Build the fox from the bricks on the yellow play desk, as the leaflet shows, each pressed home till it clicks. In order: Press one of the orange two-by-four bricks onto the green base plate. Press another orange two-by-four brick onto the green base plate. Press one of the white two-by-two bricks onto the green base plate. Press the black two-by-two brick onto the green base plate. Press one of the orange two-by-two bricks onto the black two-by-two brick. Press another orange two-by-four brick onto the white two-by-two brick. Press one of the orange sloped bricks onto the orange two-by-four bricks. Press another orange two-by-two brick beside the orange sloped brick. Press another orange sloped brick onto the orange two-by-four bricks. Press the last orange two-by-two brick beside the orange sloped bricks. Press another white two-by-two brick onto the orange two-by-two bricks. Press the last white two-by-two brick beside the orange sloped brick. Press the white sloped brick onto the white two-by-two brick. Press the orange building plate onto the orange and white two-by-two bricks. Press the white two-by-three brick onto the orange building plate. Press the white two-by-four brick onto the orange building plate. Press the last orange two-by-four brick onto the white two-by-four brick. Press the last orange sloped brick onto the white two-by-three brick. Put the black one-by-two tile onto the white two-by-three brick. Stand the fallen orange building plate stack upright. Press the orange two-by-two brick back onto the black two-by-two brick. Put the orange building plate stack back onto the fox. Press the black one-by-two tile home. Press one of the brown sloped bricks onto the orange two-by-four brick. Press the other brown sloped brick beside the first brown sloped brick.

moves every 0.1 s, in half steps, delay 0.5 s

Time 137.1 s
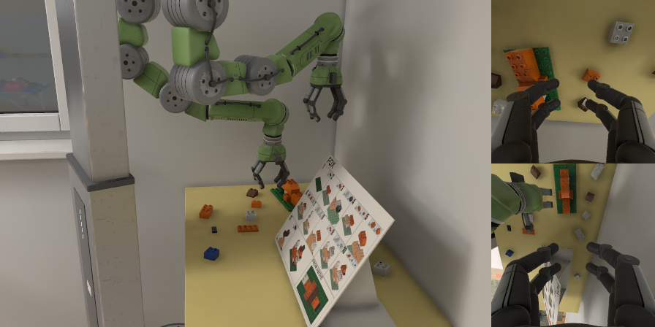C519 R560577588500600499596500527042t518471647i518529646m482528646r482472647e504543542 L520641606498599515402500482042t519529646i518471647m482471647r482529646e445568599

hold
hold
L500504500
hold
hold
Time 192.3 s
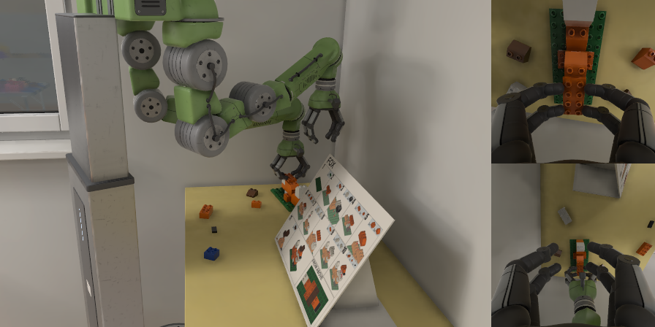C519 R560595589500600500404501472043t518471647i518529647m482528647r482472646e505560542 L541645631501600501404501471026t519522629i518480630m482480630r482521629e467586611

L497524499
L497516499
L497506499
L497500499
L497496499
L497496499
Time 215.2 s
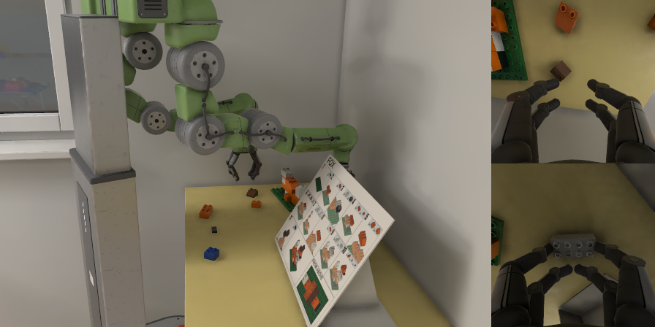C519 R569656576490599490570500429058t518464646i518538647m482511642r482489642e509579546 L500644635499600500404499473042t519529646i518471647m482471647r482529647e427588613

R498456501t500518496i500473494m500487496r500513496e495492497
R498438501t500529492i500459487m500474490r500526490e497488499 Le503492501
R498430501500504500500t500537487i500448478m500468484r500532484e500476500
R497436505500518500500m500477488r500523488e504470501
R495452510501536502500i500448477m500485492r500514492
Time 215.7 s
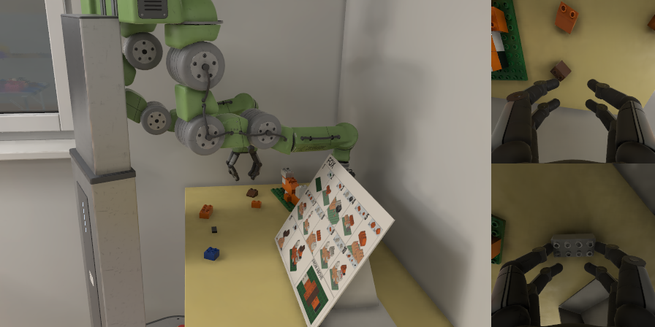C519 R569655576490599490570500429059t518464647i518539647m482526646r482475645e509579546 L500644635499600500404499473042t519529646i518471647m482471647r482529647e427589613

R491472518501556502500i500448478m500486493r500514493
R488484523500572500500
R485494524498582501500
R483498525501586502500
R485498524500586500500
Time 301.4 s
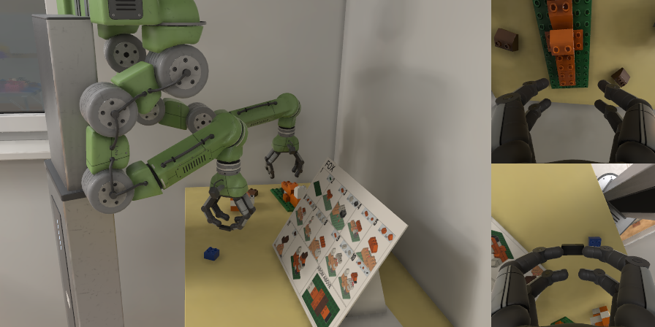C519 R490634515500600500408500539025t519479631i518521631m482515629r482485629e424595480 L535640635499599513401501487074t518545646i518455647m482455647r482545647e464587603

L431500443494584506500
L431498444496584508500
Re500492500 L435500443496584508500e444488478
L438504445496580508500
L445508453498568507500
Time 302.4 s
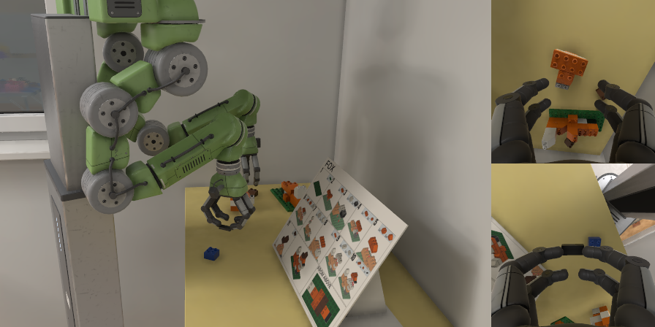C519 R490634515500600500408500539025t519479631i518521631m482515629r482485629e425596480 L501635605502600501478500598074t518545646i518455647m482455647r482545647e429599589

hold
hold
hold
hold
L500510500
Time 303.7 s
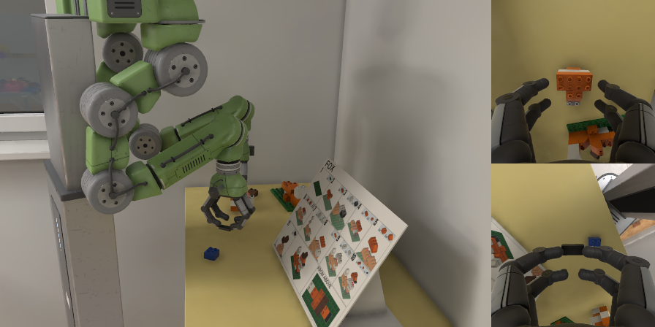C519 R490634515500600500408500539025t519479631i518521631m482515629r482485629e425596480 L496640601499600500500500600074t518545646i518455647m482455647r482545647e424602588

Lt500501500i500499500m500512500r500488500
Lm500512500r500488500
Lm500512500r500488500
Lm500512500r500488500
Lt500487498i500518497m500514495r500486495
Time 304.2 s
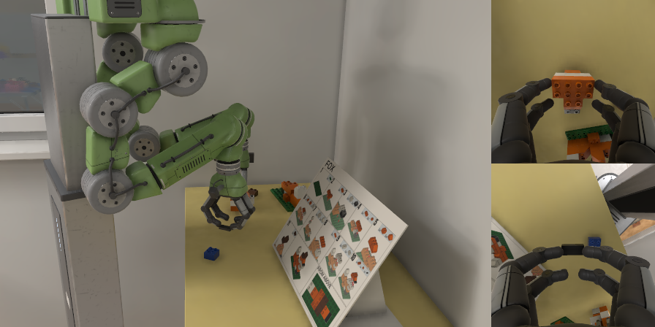C519 R490634515500600500408500539025t519479631i518521631m482515629r482485629e425596480 L496646602499600500500500600061t518538646i518461647m482462647r482538647e423603588

Lt500474494i500536491m500529486r500471486
Lt500466489i500547482m500541475r500459475
Lm500540476r500460476
Lm500539477r500461477
hold
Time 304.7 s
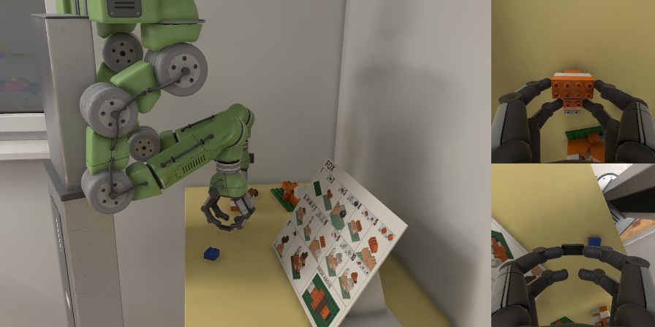C519 R490634515500600500408500539025t519479631i518521631m482515629r482485629e425596480 L496646602499600500500500600063t518539646i518460647m482478647r482522647e423603588

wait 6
L498508501
L498514501
L498518501
L498522501r500462479
L498524501500500500500
L496526501
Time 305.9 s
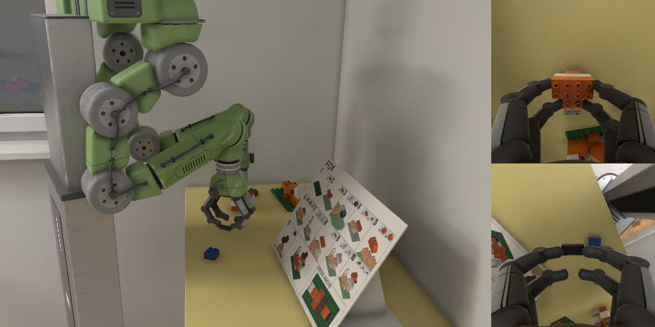C519 R490634515500600500408500539025t519479631i518521631m482515629r482485629e425596480 L496646602499600500500500600057t518535646i518463646m482479646r482520646e423603588

hold
hold
hold
hold
L496518501
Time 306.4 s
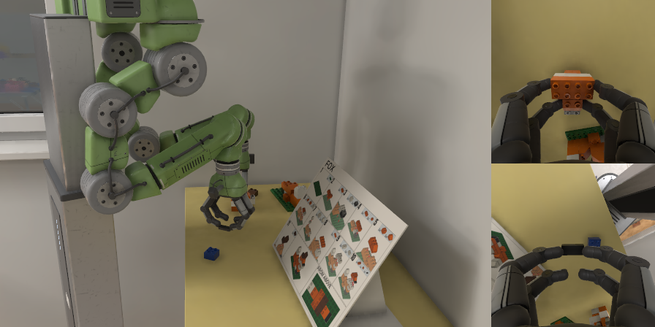C519 R489634515500600500408500539025t519479631i518521631m482515629r482485629e425596480 L496646602500600500500500600057t518535646i518463646m482479646r482520646e423603588

L496512501
L496508501
L496504501
L496502501
hold
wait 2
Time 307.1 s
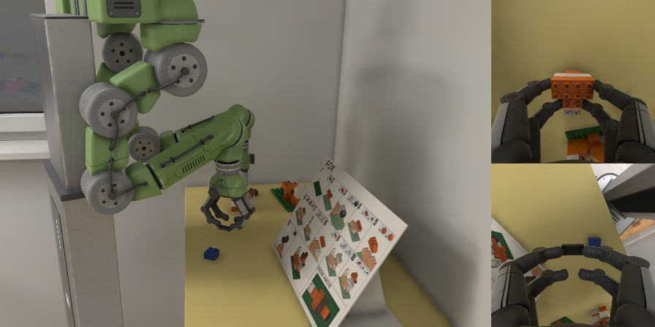C519 R490634515500600500408500539025t519479631i518521631m482515629r482485629e425596480 L496646601499600500500500600056t518535646i518463646m482479646r482520646e423603588

L502504499501500504500
L504504499502500506500
L506508498502500508500
L506512498502500508500
L501516497502500506500
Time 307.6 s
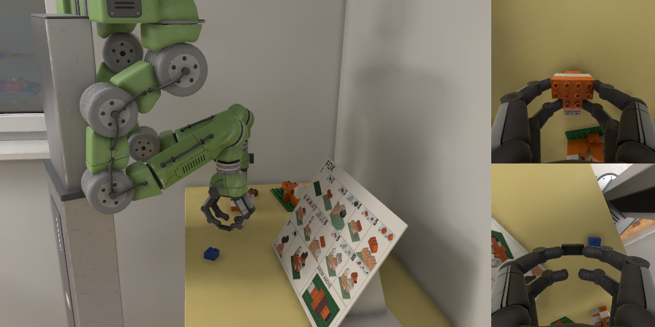C519 R490634515500600500408500539025t519479631i518521631m482515629r482485629e425596480 L496646602500600500500500600057t518535646i518463646m482479646r482520646e422603587

L499522498
L500526500
L497528499
hold
hold
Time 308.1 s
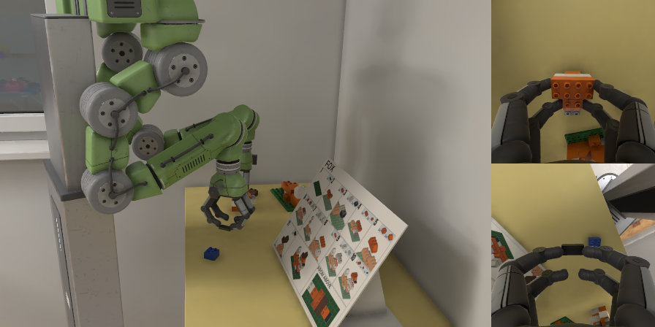C519 R490634515500600500408500539025t519479631i518521631m482515629r482485629e425596480 L497646601494600502500498600057t518535646i518463646m482479646r482520645e426602588

hold
hold
L498520501498500501500
L496514501
L496508501497500499500
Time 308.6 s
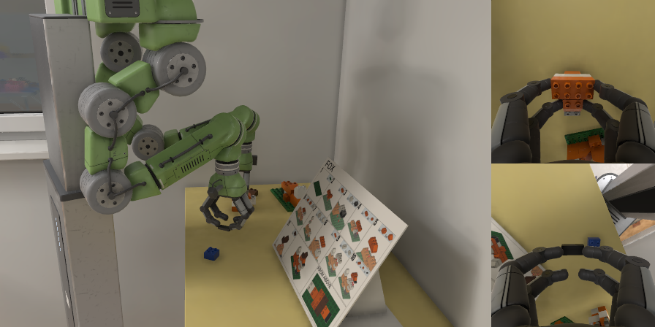C519 R489634515501600500408500539025t519479631i518521631m482515629r482485629e425596480 L497647601494600503500497600057t518535646i518463646m482479645r482520645e426602588

L496502501
L496500499
hold
hold
hold
hold
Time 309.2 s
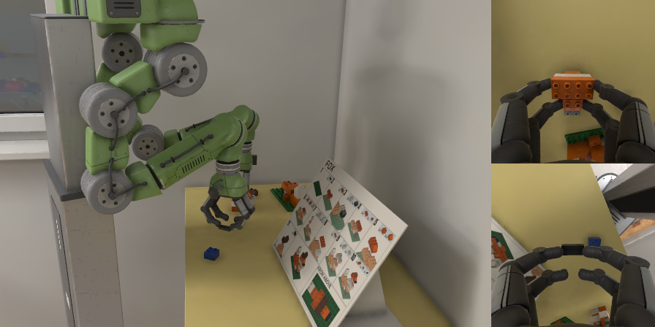C519 R490634515500600500408500539025t519479631i518521631m482515629r482485629e425596480 L497646601495600502500498600057t518535646i518463646m482479645r482520645e426602588

L501502502
L501496502
L500482500
L500470500499498498500
L506462504499492498500
L513460508500484500500
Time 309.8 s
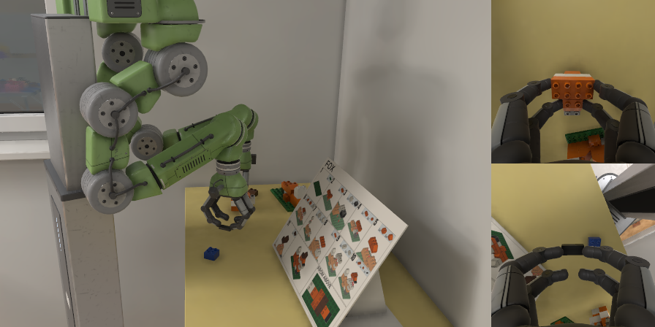C519 R490634515500600500408500539025t519479631i518521631m482515629r482485629e425596480 L496646601495600501500499600057t518535646i518463646m482479645r482520645e425602588

L526466517501468502500
L540478525501454502500
L550486532500442500500
Re500494500 L553490533500438500500e552448519
L554490535500436500500
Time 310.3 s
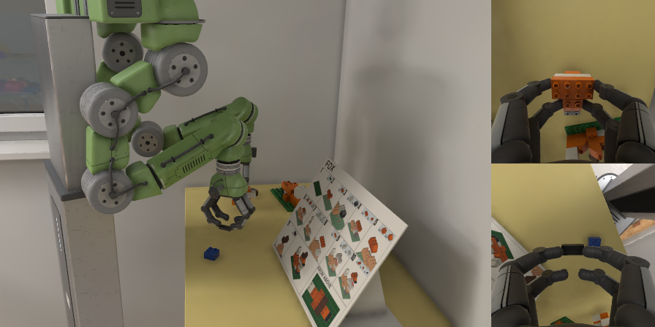C519 R490634515500600500408500539025t519479631i518521631m482515629r482485629e425596480 L497639602496600501498499600057t518535646i518463646m482479645r482520645e426598588

L554490535499436498500
L553492533501436497500
Ri501495498 L553490533502436499500
L555490533500436500500
L554490535499434498500
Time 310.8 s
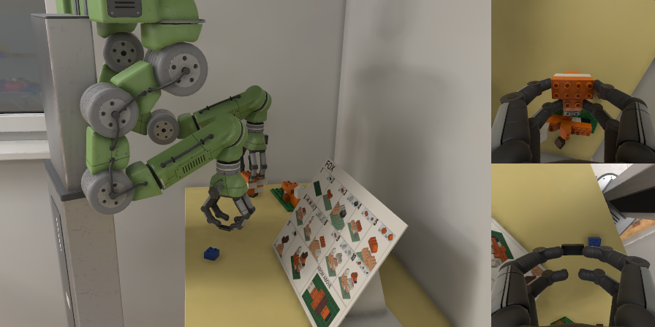C519 R490634515500600500408500539025t519479631i518521631m482515629r482485629e425596480 L508632609495600499455499589057t518535646i518463646m482479645r482520645e438589592

L554490535501434497500
Ri501495498 L553490533502436499500
Ri501495498 L550492532501440497500
Ri501495498m500501500 L547496529501444497500e543476522
Rt500503498i501495498r500499500 L537502522501456497500e533488517
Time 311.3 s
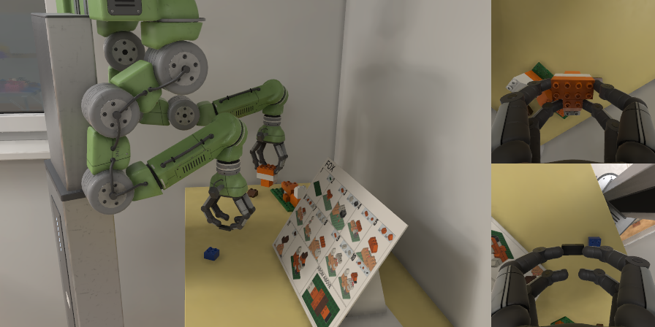C519 R490634515500600500408500539025t518480631i518521631m482515629r482485629e425596480 L523629618495600496412498547057t518535646i518463646m482479645r482520645e453580598

Ri501495498 L524508515499470498500
Ri501495498 L511510509499484498500
Rt500504498i501494498m500499500r500501500 L503508503
Rt500505498i501493497m500498500r500502500
Ri501492497 L499502498502500499500
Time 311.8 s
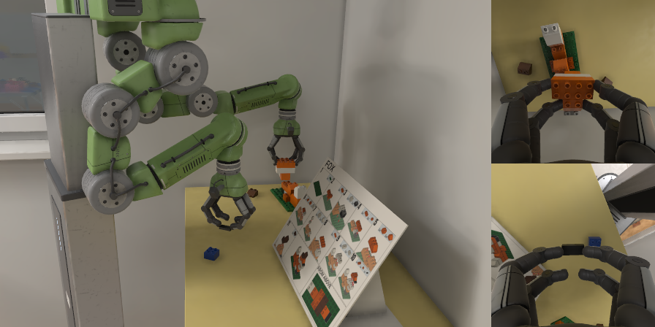C519 R490634515500600500408500539025t518480631i518521631m482515629r482485629e425596480 L537627627498600494401498490057t518535646i518463646m482479645r482520645e466572605

Ri501493497
Rt500504498i501494497
Ri501495498m500501501r500499501 L498502501
Rt500503499m500502501r500498501
Ri501496499r500497501
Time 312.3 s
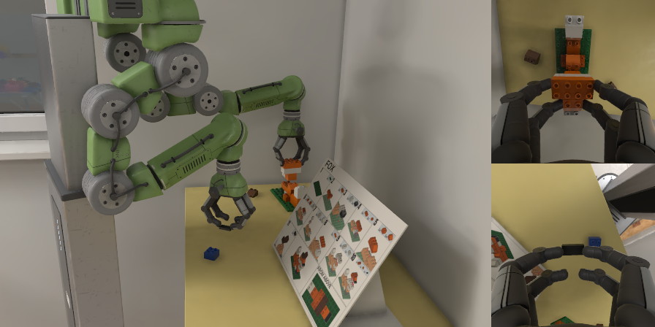C519 R490634515500600500408500539025t518480631i518521631m482515629r482485629e425596480 L541628630500600494403498475057t518535646i518463646m482479645r482520645e469571606

Rt500502499m500502500
Ri501497499m500502500
hold
hold
Rt500503499i501495498m500499500r500501500
Ri501493497m500498499r500502499
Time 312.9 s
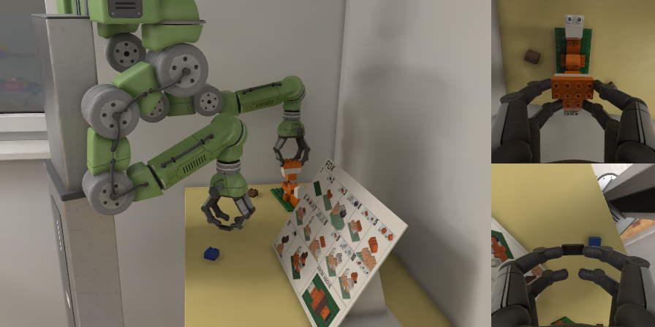C519 R490634515500600500408500539025t518480631i518521631m482515630r482484630e425596480 L541628630500600495403499475057t518535646i518463646m482479645r482520645e468572606

Rt500504498m500497499 L497500499
hold
Ri501494497m500499500
Rt500504498
Rt500503498i501495497m500501500r500499500
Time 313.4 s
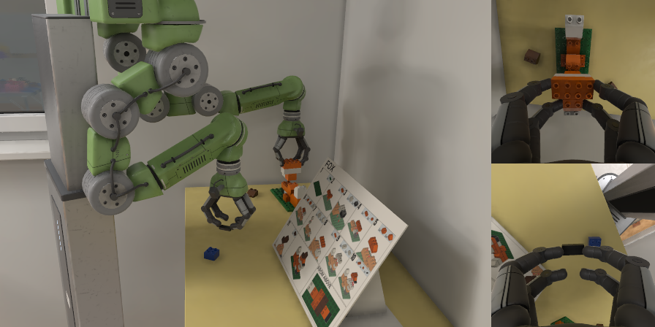C519 R490634515500600500408500539025t518480631i518521631m482517630r482483630e425596480 L541628630500600495403499475057t518535646i518463646m482479645r482520645e468572606

Rt500503499i501496498m500502501
hold
Ri501496498
Ri501496498
Ri501496498
Ri501496498
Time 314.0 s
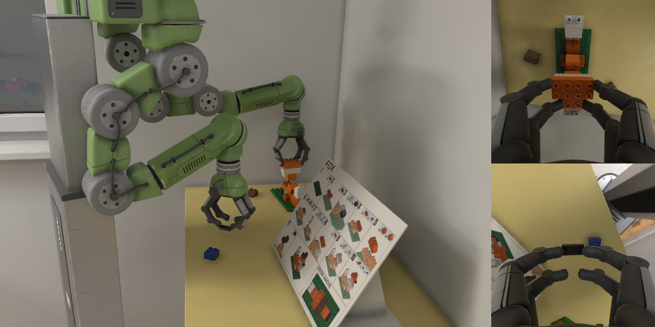C519 R490634515500600500408500539025t518480631i518521631m482515629r482485629e425596480 L541628629500600495403499475057t518535646i518463646m482479645r482520645e468572606

Rt500503498
Ri501495498
Ri501495498m500499499 L498504501
Rt500504498i501494498r500501500 L498508501498500501500
Ri501493497m500498499r500502500 L498512501
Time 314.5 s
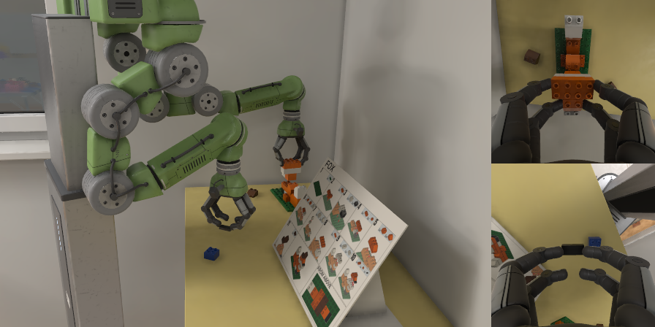C519 R490634515500600500408500539025t519480632i518521631m482516630r482484629e425596480 L541628629500600495403499475057t518535646i518463646m482479645r482520645e468572606

Ri501493497 L500516500
Ri501493497 L500518500
Ri501494497 L500516500
Rt500503498i501495498m500501500r500499500 L497516499
Rr500498500 L497512499
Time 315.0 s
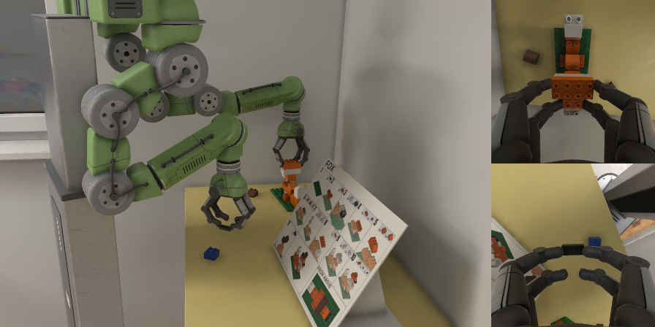C519 R490634515500600500408500539025t519480631i518521631m482516629r482484629e425596480 L541629630500600494403498475057t518535646i518463646m482479645r482520645e468572606

Rt500502499i501496499m500502501r500498501 L499506498
Rm500502501r500498501 L500504500
Ri501496498
Rt500503499i501496498
Ri501496498
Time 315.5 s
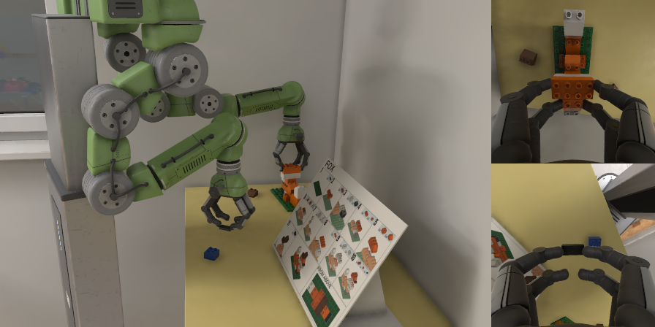C519 R490634515500600500408500539025t519480631i518521631m482515629r482485629e425596480 L541633629499600494403498475057t518535646i518463646m482479645r482520645e469573606

Ri501495497m500499499r500501499
Rt500504498m500498499
Ri501494497r500502499
Rt500505497i501493497m500498499r500502499
Ri501493497r500502499
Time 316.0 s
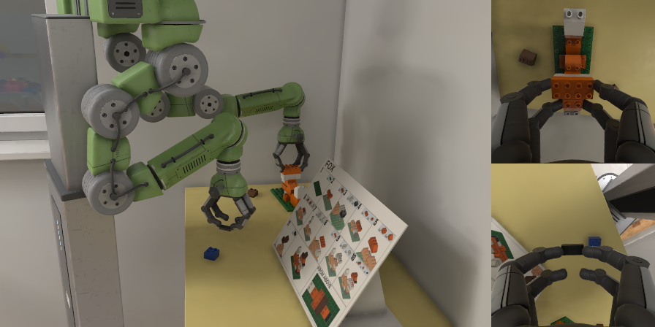C519 R490634515500600500408500539025t519479632i518520631m482517630r482483630e425596480 L541634629500600494403498475057t518535646i518463646m482479645r482520645e469574606

Ri501493497
hold
Rt500504498i501494498m500500501r500500501
Rm500501501r500499501 L499502498500502500500
Ri501495498
Rm500501500r500498500 L499504498
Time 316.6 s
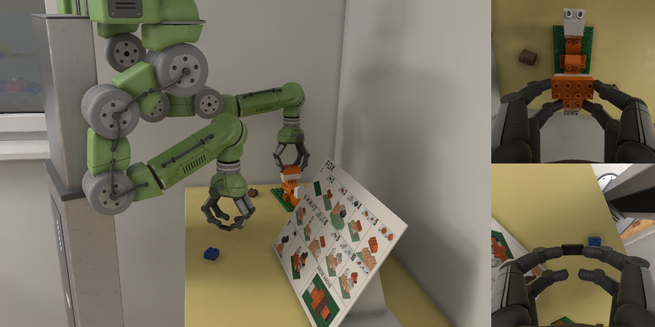C519 R490634515500600500408500539025t519479632i518520631m482514629r482485629e425596480 L541634629500600494403498475057t518535646i518463646m482479645r482520645e469574606

Rt500503499i501496499m500502501
Rr500498501 L497506499
Ri501496499 L497510499
Ri501495498r500500501 L498516501
Ri501495498 L498520501
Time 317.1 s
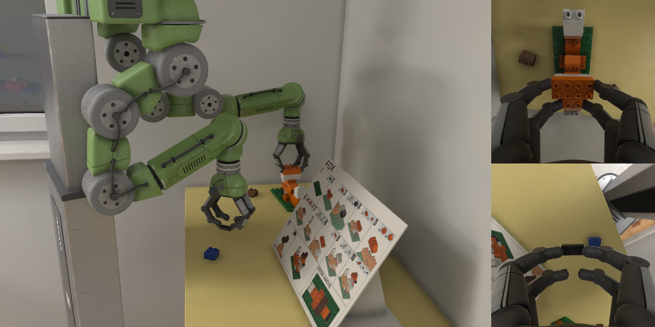C519 R490634515500600500408500539025t519479631i518521631m482515629r482485629e425596480 L541634629499600494403498476057t518535646i518463646m482479645r482520645e469574606

Ri501496498 L498524501
Ri501496498r500500499 L498530501497500499500
Ri501496498 L499534503
Ri501496498 L499532503
Rt500503498i501495498m500499499r500501500
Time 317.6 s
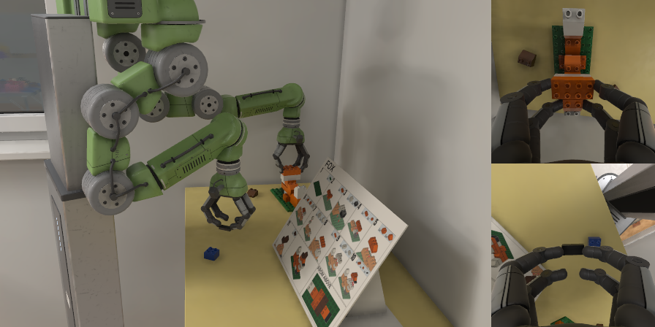C519 R490634515500600500408500539025t519480632i518521631m482516630r482483630e425596480 L541634629500600494403498476057t518535646i518463646m482479645r482520645e469574606

Rt500504498i501494497
Ri501494497m500498499
Ri501494497r500501499
hold
hold
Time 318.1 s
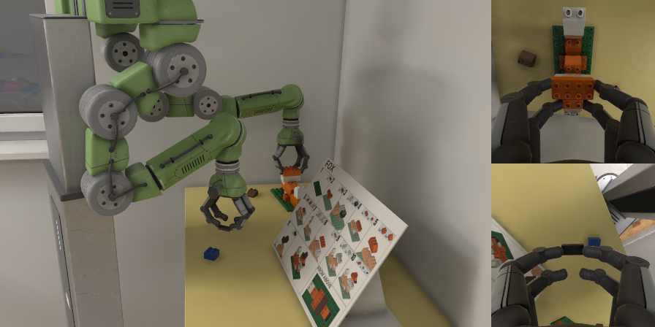C519 R489634515500600500408500539025t519479632i518521631m482517630r482483629e425596480 L541635629501600493403499476057t518536646i518463646m482480645r482520645e469575607

Ri501495498m500501500 L498526501t500483497i500525495m500521492r500479492
Ri501495498r500499501 L498522501t500499500i500501500m500501500r500499500
Rt500503498i501495498 L498516501t500501500i500499500m500499500r500501500
Ri501495498 L498510501t500501500i500499500m500499500
Ri501496498 L498500501t500501500i500499500m500499500r500501500
Ri501496498 L498494501t500502500i500498500m500498500r500501500
Ri501495498 Lt500508500i500492500m500486500r500514500
Ri501495498 Lt500511500i500490500m500479500r500523500
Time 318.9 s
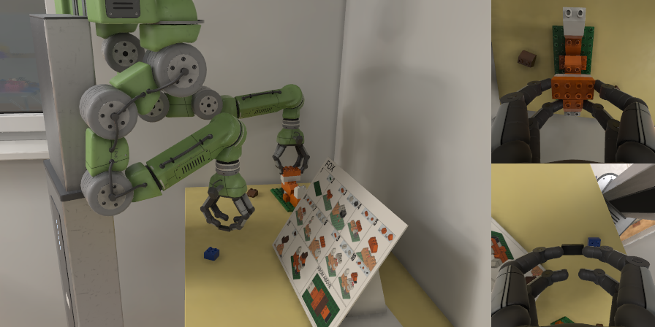C519 R489634515500600500408500539025t519480632i518521631m482515629r482485629e425596480 L541635629501600493403499476058t518537646i518462646m482479645r482521645e469575607

Ri501494498m500499500 Lt500507501i500493501m500482501r500519501
Rt500504498i501494497r500501499 L500502500t500501500i500499500
Ri501494497 Lt500497500i500503500
Ri501494497
hold
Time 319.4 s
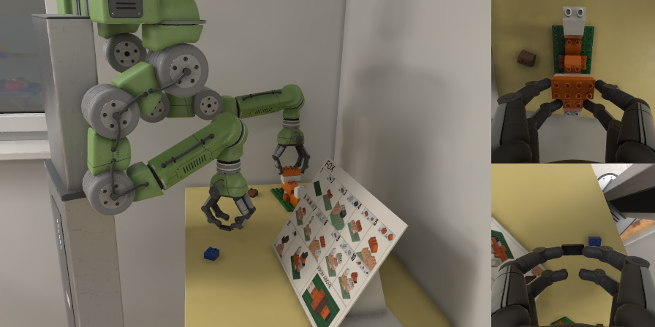C519 R490634515500600500408500539025t519479631i518521631m482516629r482484630e425596480 L541635629500600493403499476067t518541646i518458646m482473646r482526646e468575607

hold
Rt500503499i501495498m500501501r500499501 L500496500i500501500
Ri501495498 L497488499
Ri501495498m500501500 L492470496
Ri501496498 L483454493t500497500i500503500m500503500r500497500
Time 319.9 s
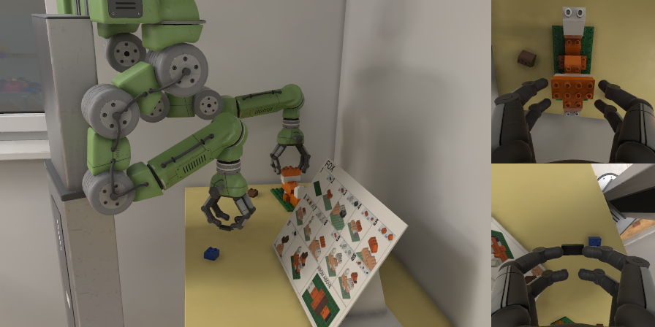C519 R490634515500600500408500539025t519479631i518521631m482515629r482485629e425596480 L541635629500600493403499476076t518546646i518454647m482456647r482545647e468574607

Ri501496498m500501500r500499500 L460456486t500491500i500508500m500508500r500492500
L433472475503500501500t500488500i500512500m500512500r500488500
Ri501496498 L410492468t500488500i500512500m500512500r500488500e422516468
Ri501495498 L397508462503500501500t500497500i500505499m500505499r500495499e409524465
Rt500504498i501495498m500499500r500501500 L390516460t500487497i500520495m500520495r500480495e402528463
Ri501494497e502490499 L390516460503500503500t500497500i500504500m500503500r500497500e404538464
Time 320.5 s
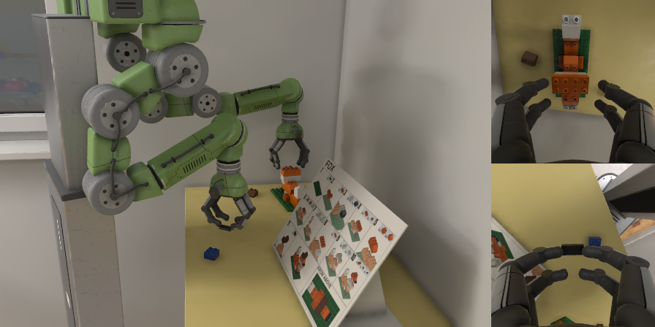C519 R490634515500600500408500539025t519479632i518520631m482516630r482484630e425596480 L539629629501600493403499476074t518545646i518455647m482456647r482544647e466572606

Ri501494497m500498499r500502499 L390516460t500490498i500513497m500514497r500486497
Ri501494497 L390518460503500503500t500503502i500494502m500494502r500506502
Ri501494498 L390518458
Ri501495498m500501500r500499500 L392518459501500504500
Ri501495498 L405516466
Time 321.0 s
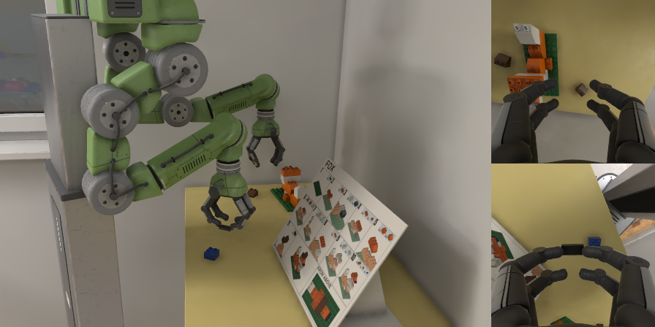C519 R490634515500600500408500539025t519479632i518520631m482516630r482483630e425596480 L515626620501600496403500476043t518530646i518471645m482472645r482528646e443579597

Rt500503499i501495498m500501501r500499501 L424514472501500502500
Ri501495498 L452512482501500502500
Rt500503498i501495498 L477508493
Ri501495498 L493506498
Ri501496498
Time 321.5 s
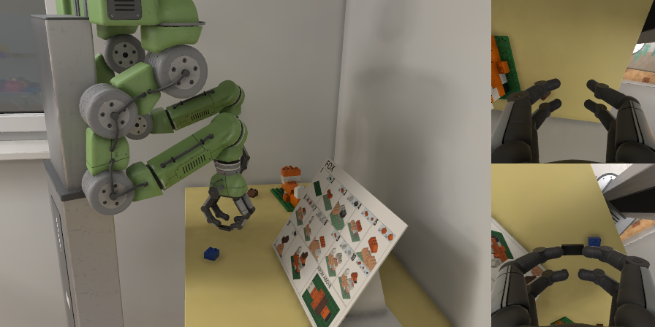C519 R490634515500600500408500539025t519479632i518520631m482515629r482485629e425596480 L489629610501600499403501476039t518528647i518473646m482473646r482527646e414586586

Rt500503499i501496498m500501500
Ri501495498
Ri501495498m500500499
Rt500504498
Ri501494498m500499500
